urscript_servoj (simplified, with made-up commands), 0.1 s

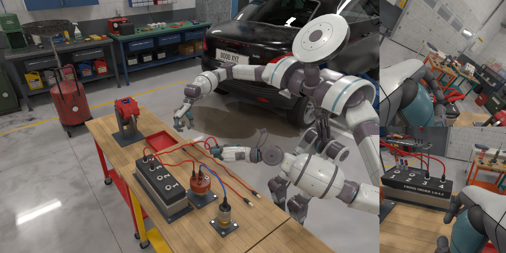R joints 66 77 -46 113 79 -48 36, 672 -350 191, -3 39 -92, 100 8 0, 16, tips 24 33 133, 25 84 135, 9 54 92. L joints 73 59 -54 125 39 -28 107, 688 54 331, 15 -93 -35, -99 -12 -9, 0, tips 21 -44 132, 28 -71 135, 9 -56 79. Torso joints 469. Base. Camera 1147 843 1009, -33 -78 -52, -91 41 -4
right: servoj([1.1475, 1.3375, -0.7990, 1.9752, 1.3809, -0.8367, 0.6205])
right: rq_move(221)
right: set_thumb([0.024, 0.033, 0.133])
right: set_index([0.025, 0.084, 0.135])
right: set_middle([0.009, 0.054, 0.092])
left: servoj([1.2730, 1.0259, -0.9468, 2.1843, 0.6863, -0.4834, 1.8686])
left: rq_move(255)
left: set_thumb([0.021, -0.044, 0.132])
left: set_index([0.028, -0.071, 0.135])
left: set_middle([0.009, -0.056, 0.079])
set_torso([0.469])
set_base([0.000, 0.000, 0.0000])

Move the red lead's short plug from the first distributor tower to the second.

right: set_middle([0.009, 0.054, 0.093])
left: servoj([1.4375, 1.0398, -1.0621, 2.0842, 1.1345, -0.4329, 1.4558])
left: set_thumb([0.028, -0.068, 0.118])
left: set_index([0.033, -0.048, 0.119])
set_base([0.000, 0.000, 0.0001])
